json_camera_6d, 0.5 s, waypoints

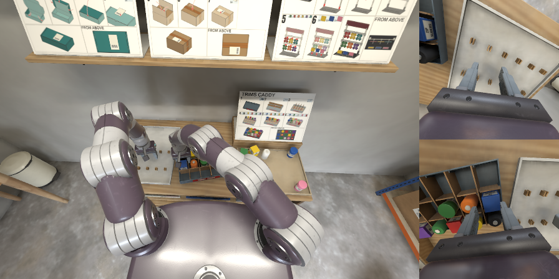R -147 119 919, -2 56 83, -98 13 -11, 49. L -331 99 928, 0 58 81, -98 14 -10, 48. Base. Camera 1757, 0 -57 -82
{"right": {"position": [-0.147, 0.119, 0.919], "rotation": [0.172, 0.817, -0.550, -0.985, 0.134, -0.110], "gripper": 0.049}, "left": {"position": [-0.331, 0.099, 0.928], "rotation": [0.175, 0.799, -0.575, -0.984, 0.141, -0.105], "gripper": 0.048}, "base": [0.000, 0.000, 0.000]}

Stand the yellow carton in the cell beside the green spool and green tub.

{"right": {"position": [0.047, 0.079, 0.942], "rotation": [0.271, 0.798, -0.539, -0.963, 0.220, -0.158], "gripper": 0.049}, "left": {"position": [-0.331, 0.099, 0.928], "rotation": [0.176, 0.799, -0.575, -0.984, 0.140, -0.106], "gripper": 0.048}, "base": [0.000, 0.000, 0.000]}
